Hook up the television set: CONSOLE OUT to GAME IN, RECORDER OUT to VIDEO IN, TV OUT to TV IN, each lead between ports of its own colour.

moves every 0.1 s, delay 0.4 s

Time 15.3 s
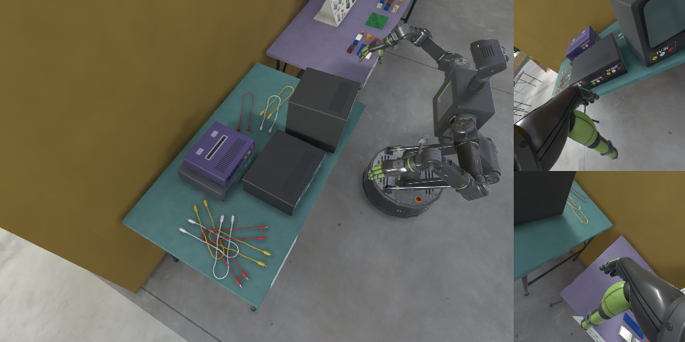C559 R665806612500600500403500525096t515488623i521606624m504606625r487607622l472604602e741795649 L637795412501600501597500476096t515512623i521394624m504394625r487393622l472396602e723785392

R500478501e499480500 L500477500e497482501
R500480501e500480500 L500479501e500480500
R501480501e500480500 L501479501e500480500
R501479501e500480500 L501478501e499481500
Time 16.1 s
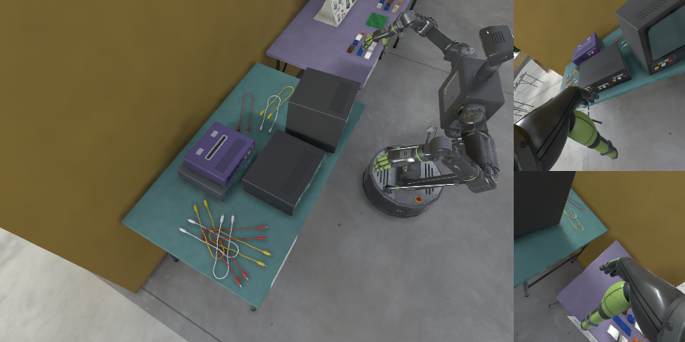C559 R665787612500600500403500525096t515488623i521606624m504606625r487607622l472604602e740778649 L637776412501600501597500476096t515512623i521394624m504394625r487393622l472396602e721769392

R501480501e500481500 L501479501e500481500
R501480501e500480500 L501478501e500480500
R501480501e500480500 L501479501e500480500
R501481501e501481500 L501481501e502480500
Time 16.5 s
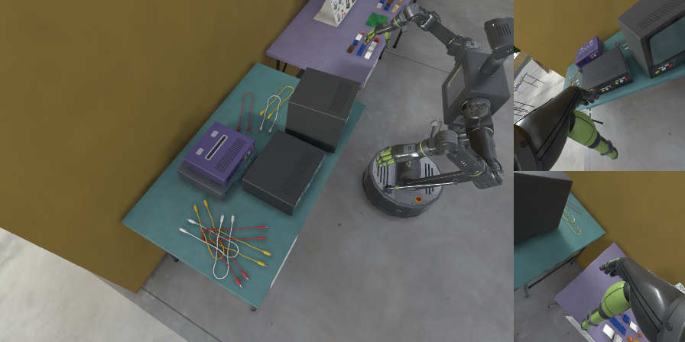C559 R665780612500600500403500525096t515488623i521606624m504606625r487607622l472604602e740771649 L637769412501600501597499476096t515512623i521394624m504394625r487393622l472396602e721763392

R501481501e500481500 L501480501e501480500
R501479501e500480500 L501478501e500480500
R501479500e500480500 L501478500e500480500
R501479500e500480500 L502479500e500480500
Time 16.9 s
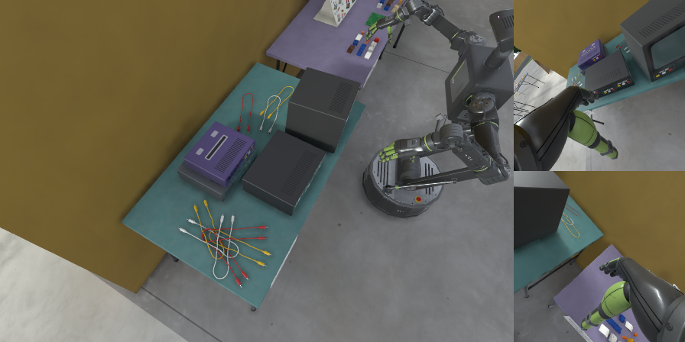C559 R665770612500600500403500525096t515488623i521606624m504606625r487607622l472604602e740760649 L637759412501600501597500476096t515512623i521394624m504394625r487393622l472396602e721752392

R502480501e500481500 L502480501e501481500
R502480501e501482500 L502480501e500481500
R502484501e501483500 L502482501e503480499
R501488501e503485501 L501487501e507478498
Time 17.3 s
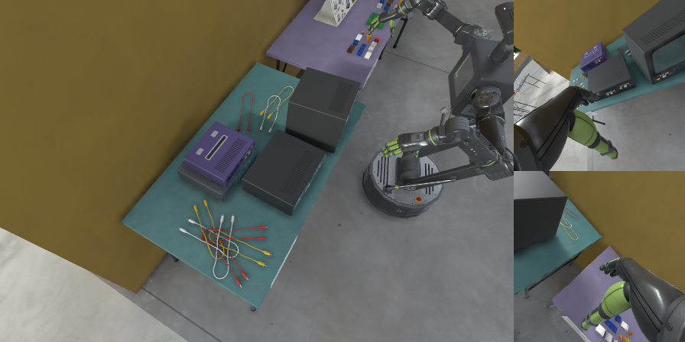C559 R665762612500600500403500525096t515488623i521606624m504606625r487607622l472604602e740751649 L637750412501600501597499476096t515512623i521394624m504394625r487393622l472396602e721743392

R501493501e502491501 L501492500e506485499
Le502496500
L502499501
hold
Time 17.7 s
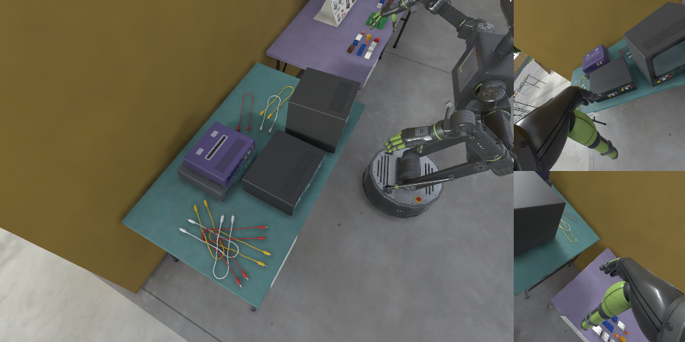C559 R665755612500600500403500525096t515488623i521606624m504606625r487607622l472604602e741744649 L637743412501600501597499476096t515512623i521394624m504394625r487393622l472396602e723734392

hold
hold
B501501500
B503503501
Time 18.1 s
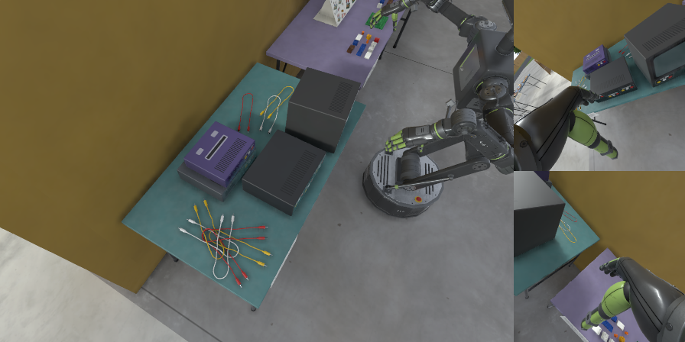C559 R665755612500600500403500525096t515488623i521606624m504606625r487607622l472604602e741743649 L637743412501600501597500476096t515512623i521394624m504394625r487393622l472396602e723733392

R501499500 B505507501
B508512502
B511516503
B514519504
B517523504
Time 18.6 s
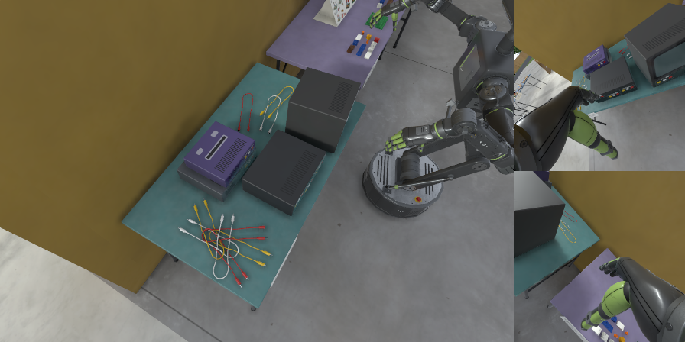C559 R665754612500600500403500525096t515488623i521606624m504606625r487607622l472604602e740743649 L637743411500600501597500476096t515512623i521394624m504394625r487393622l472396602e723733392

B520526504
B522530505
B525533506
B527536507
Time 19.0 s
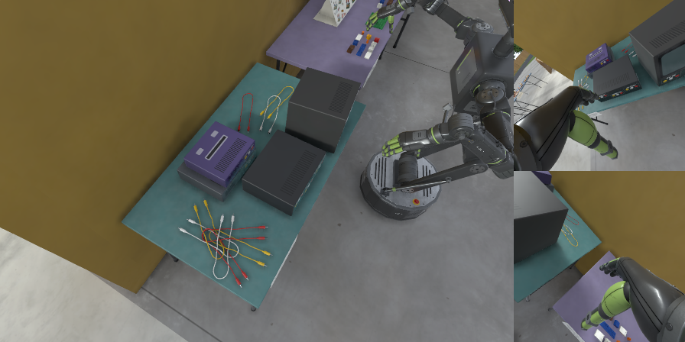C559 R656754605499600500403499524096t515488623i521606624m504606625r487607622l472604602e730743641 L631743404500600501597500477096t515512623i521394624m504394625r487393622l472396602e716733384

B529539507
B531543508
B533546508
B535548509
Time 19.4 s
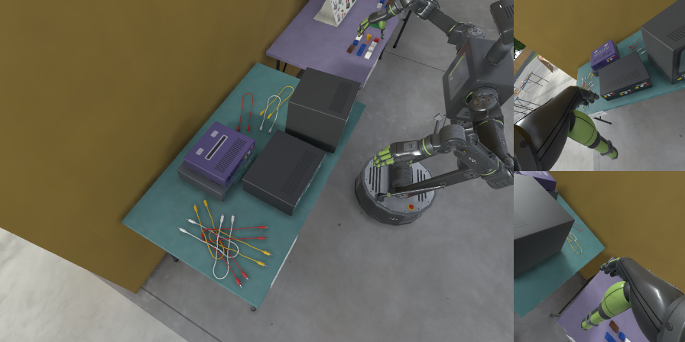C559 R642754593500600500402500522096t515488623i521606624m504606625r487607622l472604602e714743629 L619743391500600501598500478096t515512623i521394624m504394625r487393622l472396602e704733372

B537550509
B538552510
B539554510
B540555510
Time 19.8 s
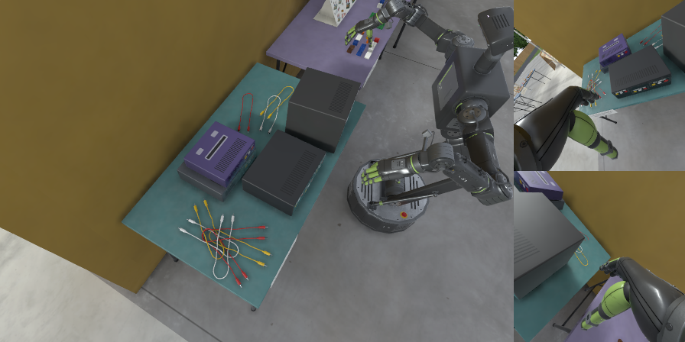C559 R622754574500600500402500520096t515488623i521606624m504606625r487607622l472604602e692743612 L604743373500600501598500481096t515512623i521394624m504394625r487393622l472396602e689733354

B541556510
B543558510
B543558510
B543559511
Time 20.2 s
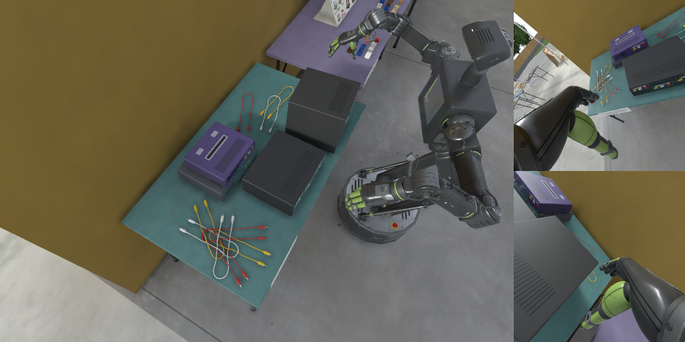C559 R601755554500600500401500517096t515488623i521606624m504606625r487607622l472604602e674743597 L589743352501600501599500483096t515512623i521394624m504394625r487393622l472396602e676733339

B544560511
B544560511
B544560511
B543559511
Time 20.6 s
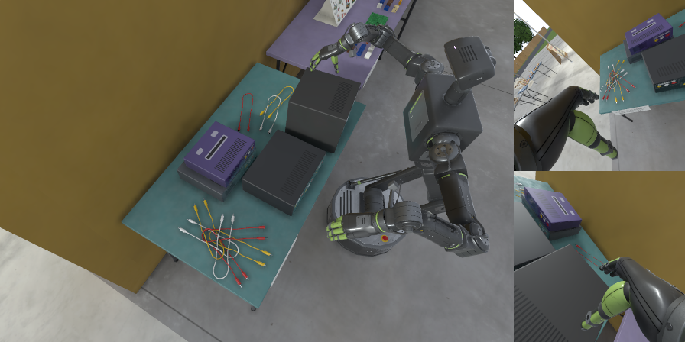C559 R576754529500600500401500514096t515488623i521606624m504606625r487607622l472604602e647743574 L570743326501600501599500486096t515512623i521394624m504394625r487393622l472396602e657733316

B543559510
B542558510
B541557510
B540555510
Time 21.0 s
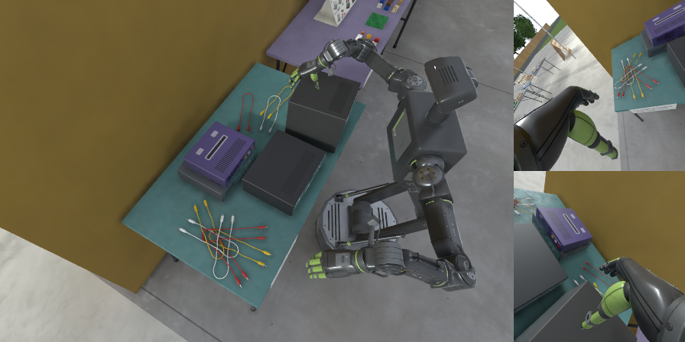C559 R550754501500600500401500511096t515488623i521606624m504606625r487607622l472604602e620743549 L551743299501600501599500490096t515512623i521394624m504394625r487393622l472396602e639733292

B539553510
B538551510
B536549509
B534547508
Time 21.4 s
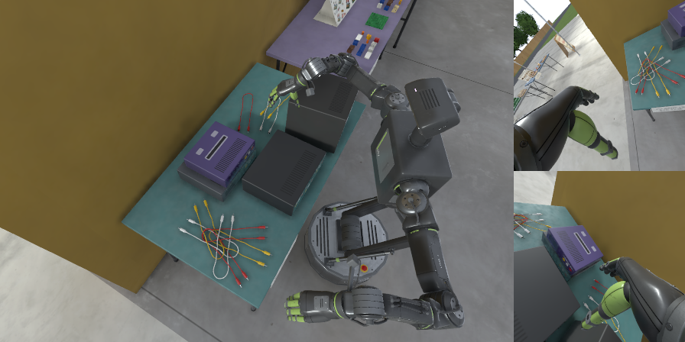C559 R524754471500600500400500507096t515488623i521606624m504606625r487607622l472604602e589743518 L532743268501600501600500493096t515512623i521394624m504394625r487393622l472396602e619733262

B532545508
B531542508
B528538507
B526536506
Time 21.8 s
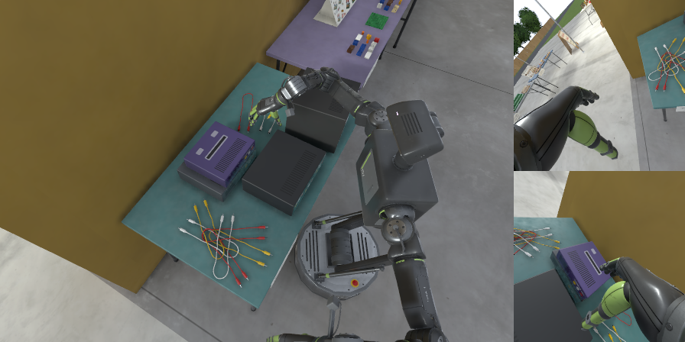C559 R506754449500600500400500505096t515488623i521606624m504606625r487607622l472604602e573743501 L520743247501600501600500496096t515512623i521394624m504394625r487393622l472396602e608733245

B523532506
B521528505
B519525504
B516522504
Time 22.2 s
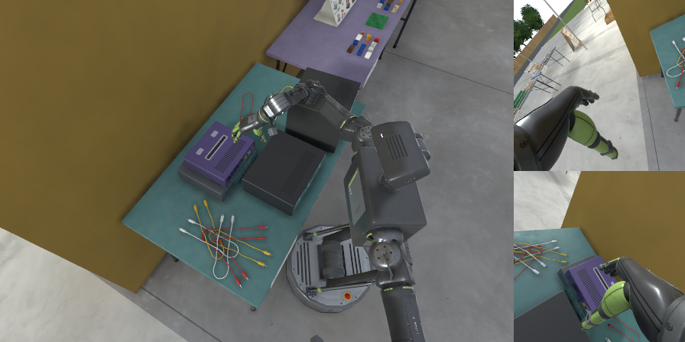C559 R489754426500600500400500502096t515488623i521606624m504606625r487607622l472604602e553743478 L507743224501600501600500498096t515512623i521394624m504394625r487393622l472396602e595733223

B513518504
B511514503
B508510502
B505506501
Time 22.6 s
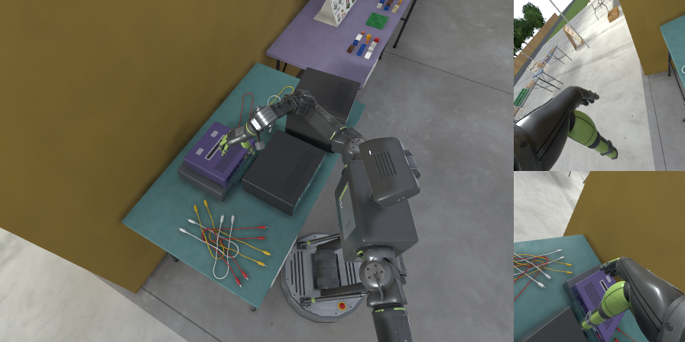C559 R480754414500600500400500501096t515488623i521606624m504606625r487607622l472604602e545743468 L501743212500600501600500500096t515512623i521394624m504394625r487393622l472396602e589733214

hold
hold
R502499502
hold
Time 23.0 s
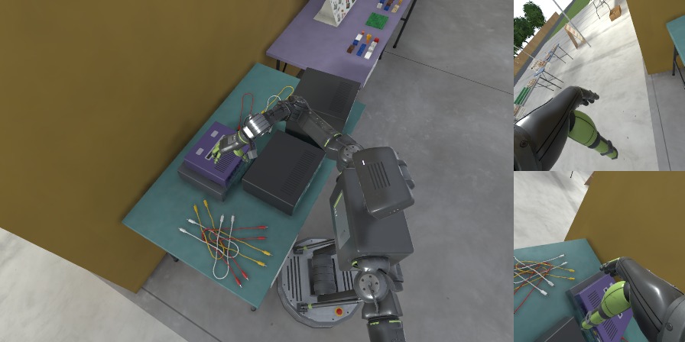C559 R474754406500600500400500500096t515488623i521606624m504606625r487607622l472604602e538743461 L497743204501600501600499501096t515512623i521394624m504394625r487393622l472396602e585733207

hold
hold
hold
hold
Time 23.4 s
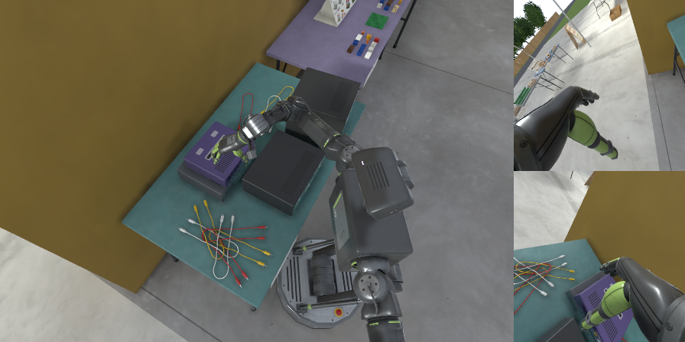C559 R474754406500600500400500500096t515488623i521606624m504606625r487607622l472604602e538743460 L497742205500600501600500501096t515512623i521394624m504394625r487393622l472396602e585733207

hold
R503491504500502497500
R505485507500505494500
R509491511500507490500
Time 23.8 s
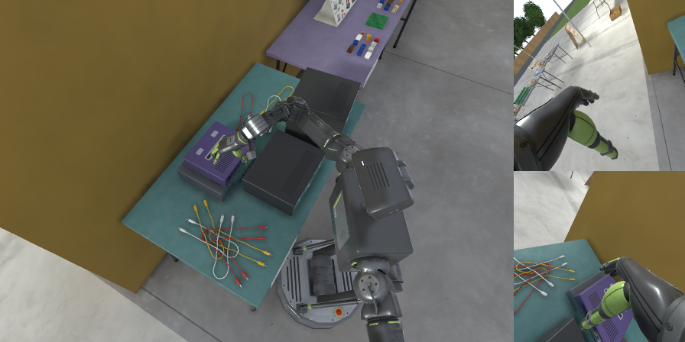C559 R474754406500600500400500500096t515488623i521606624m504606625r487607622l472604602e538743460 L497743204500600501600499501096t515512623i521394624m504394625r487393622l472396602e585733207

R513503516499509487500e502492502
R517512521499510486500e511491509
R520516526498511486500e519490514 Le501498501
R523519529497511486500e523496515
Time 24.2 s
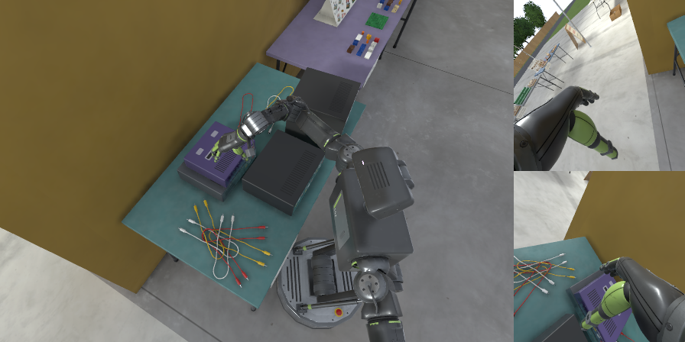C559 R475751408506600500400506505096t515488623i521606624m504606625r487607622l472604602e536741459 L497743205500600501600500501096t515512623i521394624m504394625r487393622l472396602e585733207

R524521530497510486500
R525522531497510486500
R525523532496510487500
R526523532496510487500
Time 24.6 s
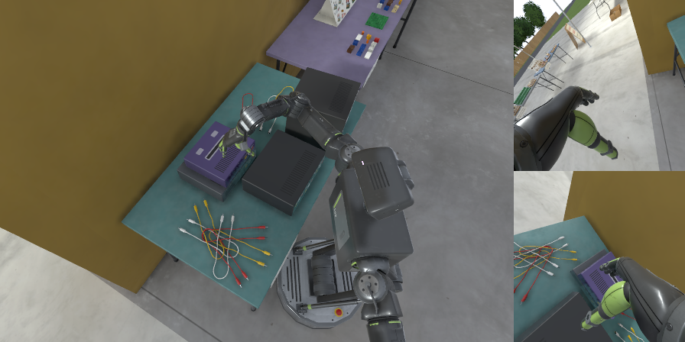C559 R484757417527596494406527519096t515488623i521606624m504606625r487607622l472604602e544738464 L497743205501600501600499501096t515512623i521394624m504394625r487393622l472396602e586732207

R527522532495510487500
R526522532494510487500
R525522531494510487500
R523521529494510487500
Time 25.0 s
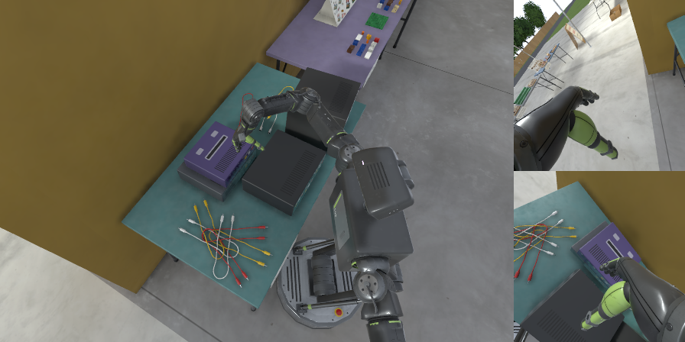C559 R494765428542589485416545530096t515488623i521606624m504606625r487607622l472604602e552740469 L497743205500600501600500501096t515512623i521394624m504394625r487393622l472396602e585732207

R522521527494510488500
R518524522494510490500
R513528516494508491500
R508528509496505494500
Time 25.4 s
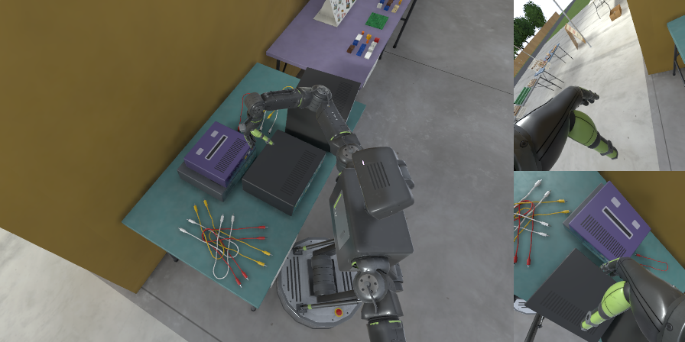C559 R507776442557576467434565537096t515488623i521606624m504606625r487607622l472604602e567741473 L497743205500600501600500501096t515512623i521394624m504394625r487393622l472396602e585732207

R504524504499503497500
R502514501500501499500
hold
hold
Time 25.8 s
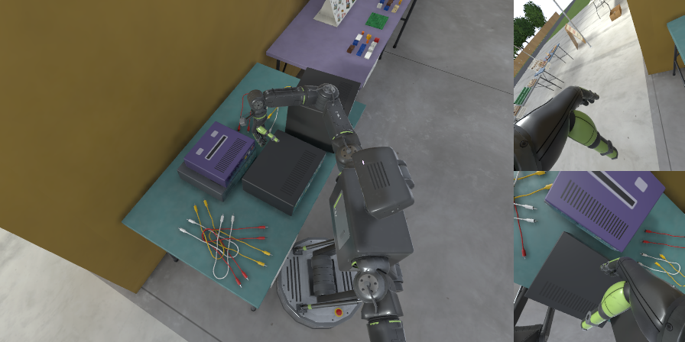C559 R513785450562564454448577538096t515488623i521606624m504606625r487607622l472604602e571741474 L497743205500600501600500501096t515512623i521394624m504394625r487393622l472396602e585732207

hold
hold
hold
hold
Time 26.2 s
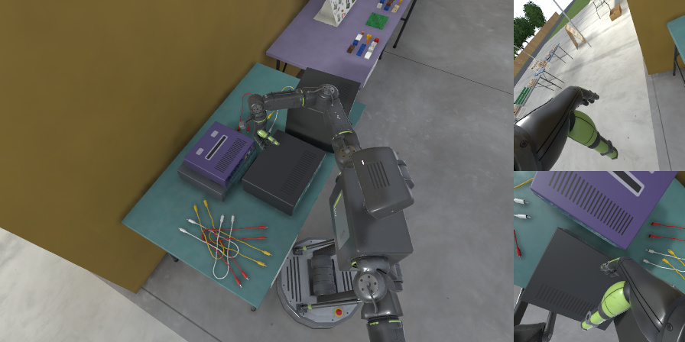C559 R514792450562561451452579538096t515488623i521606624m504606625r487607622l472604602e572742474 L497743205500600501600500501096t515512623i521394624m504394625r487393622l472396602e585732207

R501498500
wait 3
Rt505503501i500503499
Rt534524502i501513494m500508499r500503499
Rt557554489i503522488m500522495r499512496l498504497
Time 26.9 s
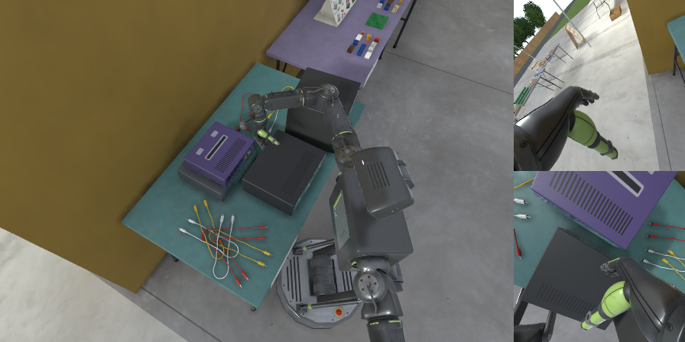C559 R514792450562561451452579538096t515488623i521606624m504606625r487607622l472604602e572742474 L497743205500600501600500501096t515512623i521394624m504394625r487393622l472396602e585732207

Rt552579468i505531477m500535486r497524488l494507495
Rt513587454i504525480m500531484r496527484l491513489
Rt484564462m501519487r497519487l491515486
Ri501506494m501510491r498510492l494511489
Rt486511494i501503496m500507493r499508492
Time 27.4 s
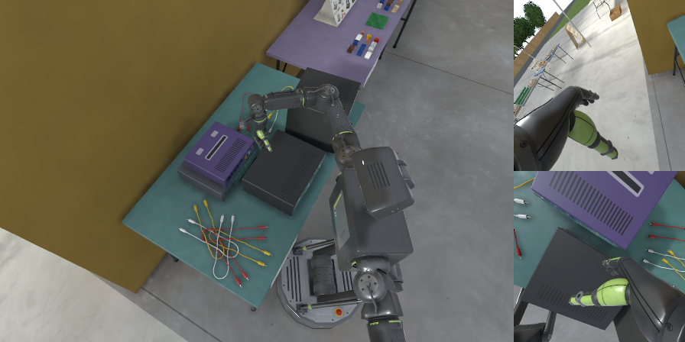C559 R514792450562561451452579538084t564524620i523622616m504623622r487615619l471605602e572742474 L497743205500600501600500501096t515512623i521394624m504394625r487393622l472396602e585732207

Rt494504498i501503496l498504496
R500502500l498505494
R499507500500499501500t498501500i500501499
R499513499501497502500
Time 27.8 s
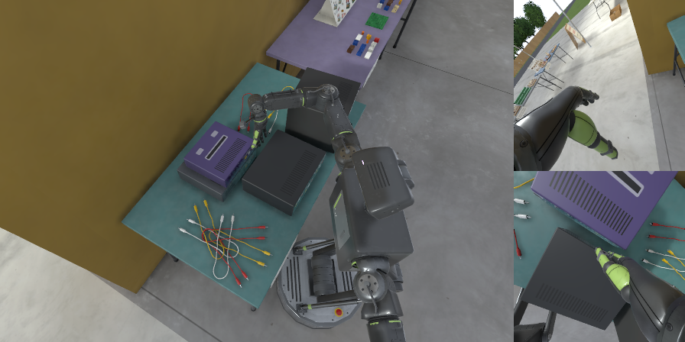C559 R514792450562561451452579538030t559602575i526642599m505651604r483641602l462618591e572742474 L497743205500600501600500501096t515512623i521394624m504394625r487393622l472396602e585732207

R498518499501497502500
R498521499501498502500
R499523500
R500524500501499501500
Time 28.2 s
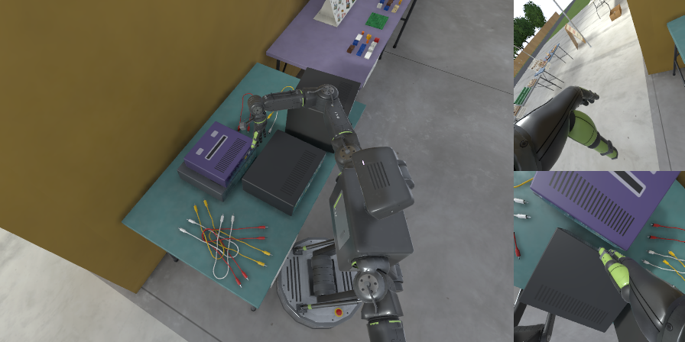C559 R514795450562563453450578537030t556604575i527644597m504653602r483645598l460621588e572742474 L497743205500600501600500501096t515512623i521394624m504394625r487393622l472396602e585732207

R501525500
R501525499
R501525500
R501524501
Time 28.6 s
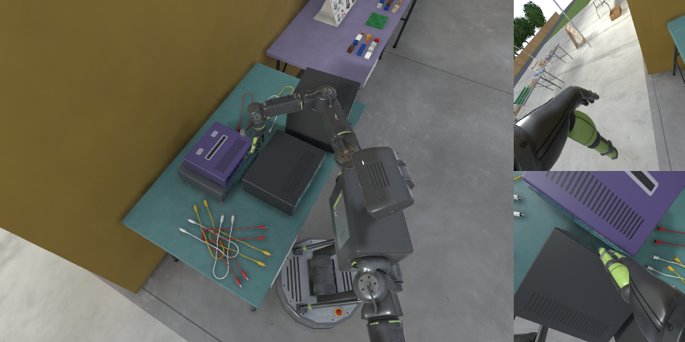C559 R513806450562564455448577537030t555604575i527644597m504653602r483645598l460621588e570744474 L497743205500600501600500501096t515512623i521394624m504394625r487393622l472396602e585732207

R501522500
R501519499
R501515500
R501511501
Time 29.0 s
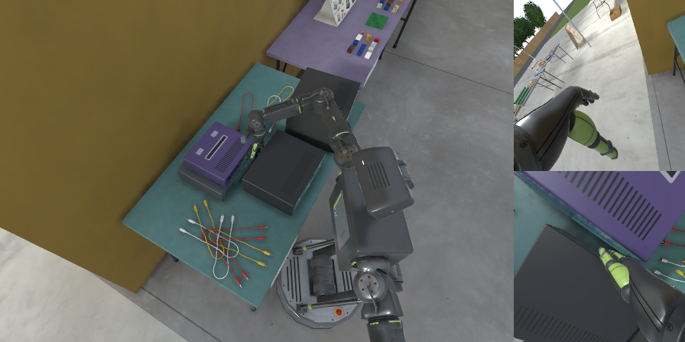C559 R513817450563564456448577537030t555604575i527644597m504653602r483645598l460621588e569747473 L497743205500600501600500501096t515512623i521394624m504394625r487393622l472396602e585732207

R501509500
R501506500
hold
hold
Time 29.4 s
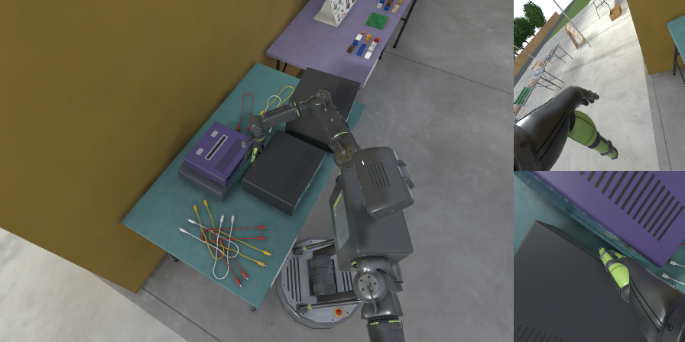C559 R513824450562564456448577537030t555604575i527644597m504653602r483645598l460621588e567749473 L497743205500600501600500501096t515512623i521394624m504394625r487393622l472396602e585732207

hold
R504499499
R507498497499499500500
R509496495
R510495494499500499500
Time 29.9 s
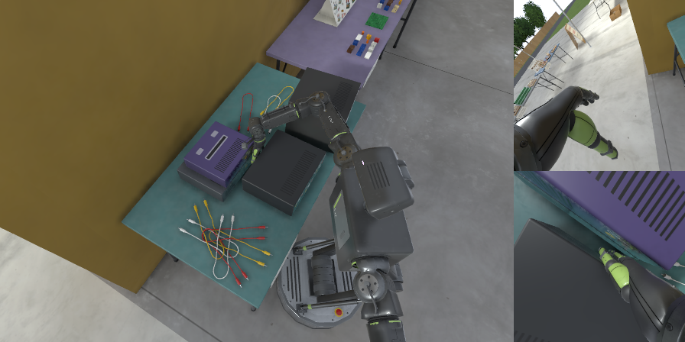C559 R513826450562564456448576537030t555604575i527644597m504653602r483645598l460621588e567750473 L497743205500600501600500501096t515512623i521394624m504394625r487393622l472396602e585732207

R511495494499500498500t500499501
R512495493t501499502
R513494493499499500500t500498503l500501498
R514494492499500500500t502498503l500501498
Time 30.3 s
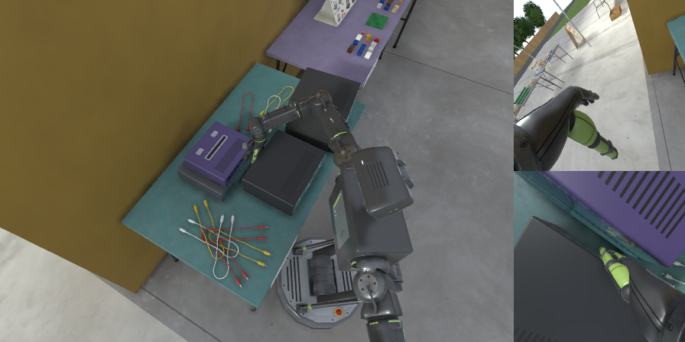C559 R514825449562564455448577537028t554605573i527644597m504653602r483645598l460621588e568749473 L496743205501600501600499501096t515512623i521394624m504394625r487393622l472396602e586732207

R515495492500500500500t502497504
R516494491t503497504
R517494490501499500500t502497505l499497502
R517494490t502496505l498498500
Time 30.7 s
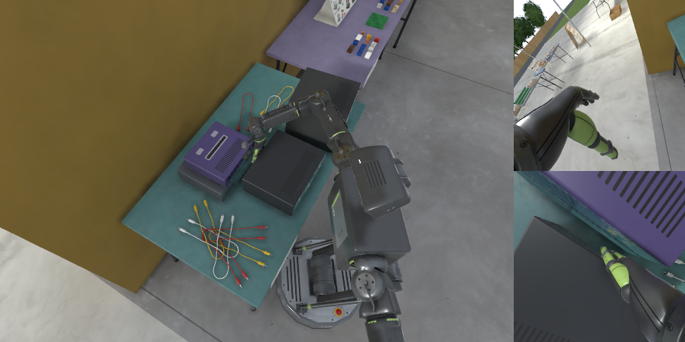C559 R514825449564562454450579536027t554606571i527644597m504653602r483645598l460623585e568749473 L496742205501600500600499501096t515512623i521394624m504394625r487393622l472396602e586732207

R517494490500500501500t501495507l499496502
R516495490t502495507l498498499
R516496491501500500500t502496507l498498499
R516496491t501496507l498499499
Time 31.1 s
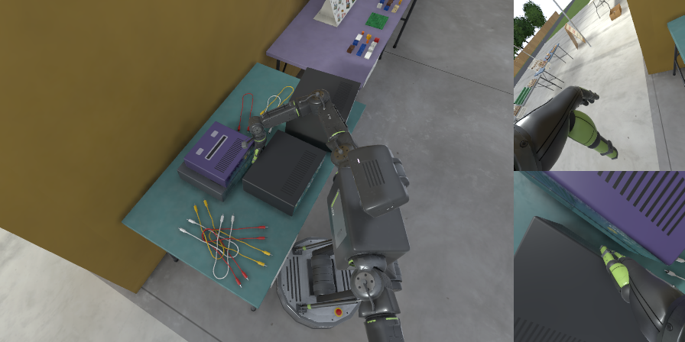C559 R515824448565560453452580535028t556606571i527644597m504653602r483645598l461624584e569748473 L496742205501600501600499501096t515512623i521394624m504394625r487393622l472396602e587731207

R517497491t502495507r499500500
R518497492t503495507l499498502
R518497492500499500500t503494508l499498503
R518497491t502493509l499498504
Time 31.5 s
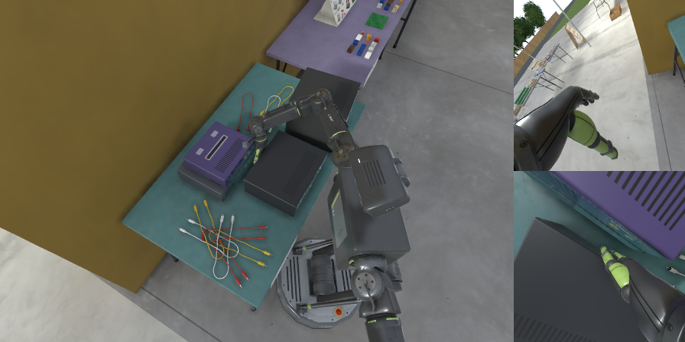C559 R516823447565558451453581534028t556606571i527644597m504653602r483645597l460624581e570748473 L496742205501600501600499501096t515512623i521394624m504394625r487393622l472396602e587731207

R519497491500498500500t501493510
R519497490499498500500t502494509l499497505
R520497489499499499500t502494509
R521497489499499499500t502494508r499499501
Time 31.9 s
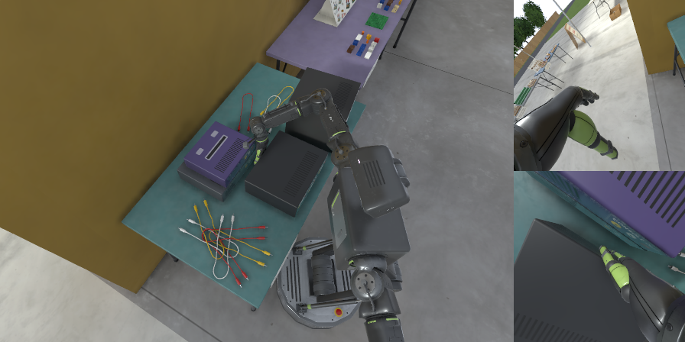C559 R517822446565557450454582535028t556605572i527644597m504653602r483646596l459625580e570747474 L496742205501600501600499501096t515512623i521394624m504394625r487393622l472396602e587731207

R523497489
R524498489498499499500t503495507r500498502l500496505
R524497488498499498500t504493508r500497503l500495506
R525497488498499497500
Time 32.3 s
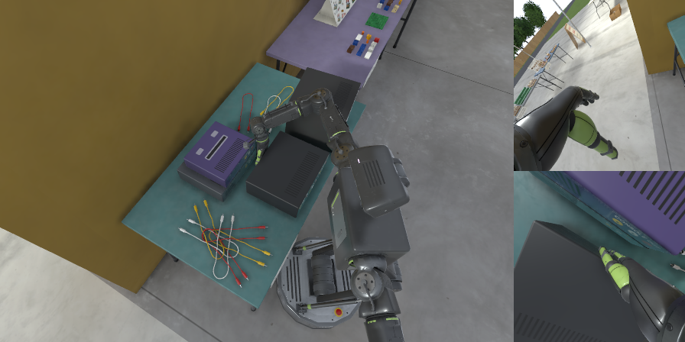C559 R518822446565557450455582534029t556604573i527644597m504653602r482646596l459626581e571747474 L496742205501600501600499501096t515512623i521394624m504394625r487393622l472396602e587731207

R525498487t503493508r500496504l500494508
R525498487t502493509m500499501l500493509
R526498486t503493508l499492510
R526497486t502493508r499494506l498491510
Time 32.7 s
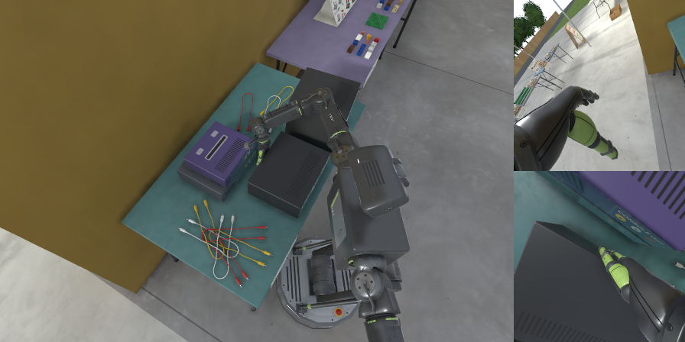C559 R520822444566555449456583533030t557604573i527644597m504654601r482647595l459627580e571747474 L496742205501600501600499501096t515512623i521394624m504394625r487393622l472396602e587731207

R526497486t502494507m499498502r499494507l498491511
R525498487t502494507l498490511
R525498487t504494506l498488513
R525498486t504494506r498495506l498487513
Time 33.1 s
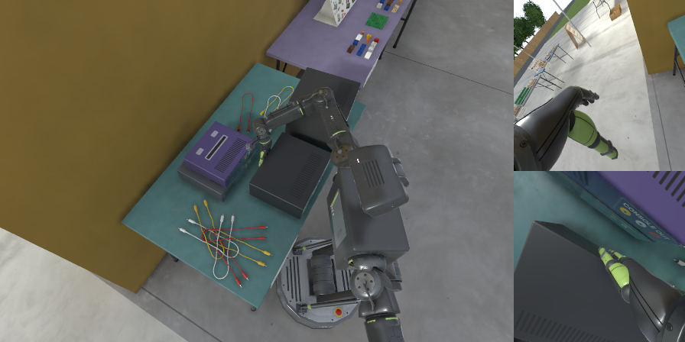C559 R523822443567554450456584533031t556603575i527644597m505654601r483647595l461627580e573745474 L496742205501600501600499501096t515512623i521394624m504394625r487393622l472396602e587731207

R525497486r498495506
R526497486l497486513
R526498485r498494506
R525498486l497486514
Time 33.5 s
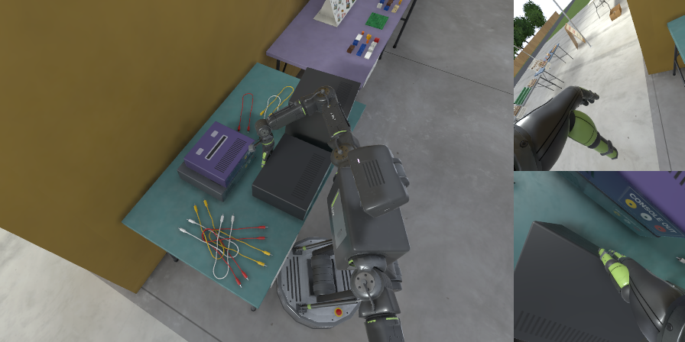C559 R525822442567555450456583532031t555603576i527644597m504653602r483646596l461626581e575744475 L496742205501600501600499501096t515512623i521394624m504394625r487393622l472396602e587731207

R526497486t504495505r498494506l497486513
R526497486m500501500r498494507l497486514
R526497485t502496505l497484515
R525498485t502496504
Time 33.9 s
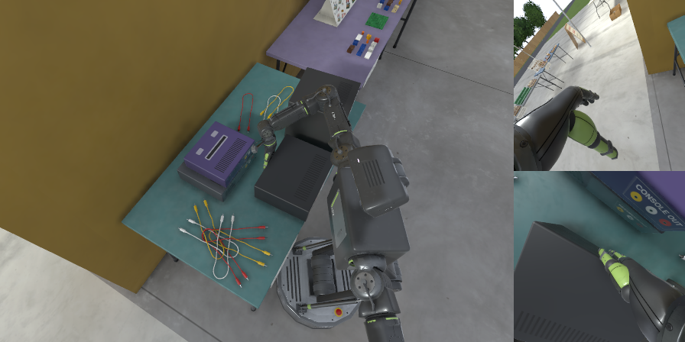C559 R528822440567555451455583532031t555603576i527644597m504653602r483646597l460625582e576743475 L496742205501600501600499501096t515512623i521394624m504394625r487393622l472396602e587731207

R525498485t503496504m500501499l498483515
R526498485t504496503m500502498r499494506l498483516
R526497485t503497503l499482516
R526497485t503497503
